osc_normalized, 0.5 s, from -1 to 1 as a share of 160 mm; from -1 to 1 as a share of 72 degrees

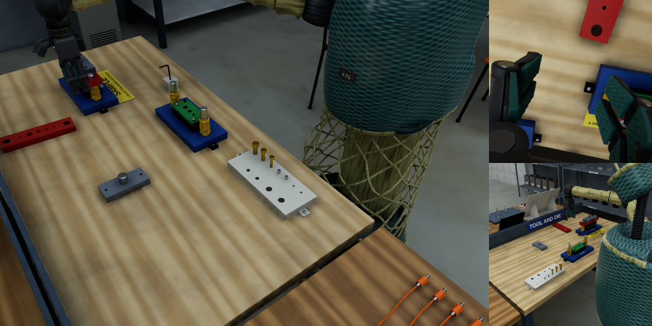R 819 -497 986, -1 1 -100, -19 -98 -1, 72. Base. Camera 1162 624 1632, -50 -56 -67, -75 66 1

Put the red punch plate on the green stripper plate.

[0.557, -0.254, -0.310, -0.001, -0.002, 0.007, -0.28, 0.000, 0.000, 0.000]
